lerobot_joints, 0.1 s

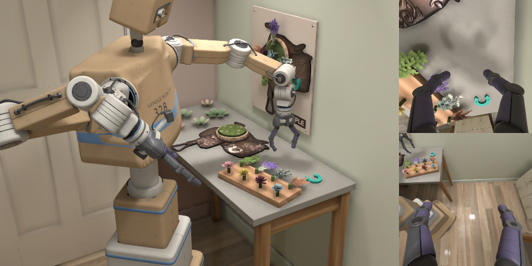R joints 77 121 -45 139 -57 36 -173, 263 -391 411, 53 42 -74, 61 -79 -1, 126, tips 0 -74 146, 0 74 147. L joints 80 44 -104 58 -65 6 -46, 443 444 76, 3 -4 -100, 88 48 1, 65, tips 0 43 146, 0 -38 147. Torso joints 553. Base. Camera 566 -1394 983, -23 88 -42, 97 24 -3
{"right_j1.pos": 77.1, "right_j2.pos": 121.4, "right_j3.pos": -45.0, "right_j4.pos": 139.0, "right_j5.pos": -57.1, "right_j6.pos": 36.1, "right_j7.pos": -172.7, "right_grip.pos": 100, "right_thumb_x.pos": 0.0, "right_thumb_y.pos": -74.4, "right_thumb_z.pos": 146.1, "right_index_x.pos": 0.0, "right_index_y.pos": 73.6, "right_index_z.pos": 146.7, "left_j1.pos": 79.6, "left_j2.pos": 44.4, "left_j3.pos": -103.9, "left_j4.pos": 57.9, "left_j5.pos": -65.2, "left_j6.pos": 6.1, "left_j7.pos": -45.9, "left_grip.pos": 51, "left_thumb_x.pos": 0.0, "left_thumb_y.pos": 43.4, "left_thumb_z.pos": 146.3, "left_index_x.pos": 0.0, "left_index_y.pos": -38.0, "left_index_z.pos": 146.5, "t1.pos": 552.7, "forward.pos": 0.0, "left.pos": 0.0, "turn_left.pos": 0.0}

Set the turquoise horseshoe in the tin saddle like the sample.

{"right_j1.pos": 77.1, "right_j2.pos": 121.4, "right_j3.pos": -45.0, "right_j4.pos": 138.9, "right_j5.pos": -57.1, "right_j6.pos": 36.1, "right_j7.pos": -172.7, "right_grip.pos": 100, "right_thumb_x.pos": 0.0, "right_thumb_y.pos": -74.4, "right_thumb_z.pos": 146.1, "right_index_x.pos": 0.0, "right_index_y.pos": 73.6, "right_index_z.pos": 146.8, "left_j1.pos": 79.6, "left_j2.pos": 44.3, "left_j3.pos": -103.9, "left_j4.pos": 57.9, "left_j5.pos": -65.2, "left_j6.pos": 6.0, "left_j7.pos": -45.8, "left_grip.pos": 48, "left_thumb_x.pos": 0.0, "left_thumb_y.pos": 41.0, "left_thumb_z.pos": 146.3, "left_index_x.pos": 0.0, "left_index_y.pos": -38.0, "left_index_z.pos": 146.8, "t1.pos": 552.7, "forward.pos": 0.0, "left.pos": 0.0, "turn_left.pos": 0.0}
